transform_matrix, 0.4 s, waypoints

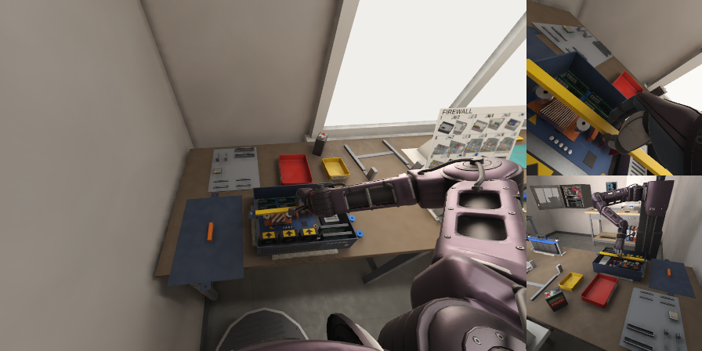R 442 -222 100, 0 0 -100, 99 -12 0, 12, tips 13 27 104, 20 51 105, 5 51 105, -8 33 50, -17 33 46. Base. Head -12 48. Camera 128 -19 658, 65 -14 -74, -21 -98 0
matrix: 0.122 0.993 -0.002 0.442 0.993 -0.122 -0.002 -0.222 -0.002 -0.002 -1.000 0.100; gripper: 0.012; thumb: 0.013 0.027 0.104; index: 0.020 0.051 0.105; middle: 0.005 0.051 0.105; ring: -0.008 0.033 0.050; little: -0.017 0.033 0.046
base: 0.000 0.000 0.000
head: -0.211 0.837

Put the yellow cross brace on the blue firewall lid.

matrix: 0.122 0.993 -0.002 0.442 0.993 -0.122 -0.002 -0.222 -0.002 -0.002 -1.000 0.106; gripper: 0.000; thumb: 0.014 0.037 0.101; index: 0.019 0.045 0.103; middle: 0.005 0.047 0.103; ring: -0.008 0.034 0.049; little: -0.017 0.033 0.044
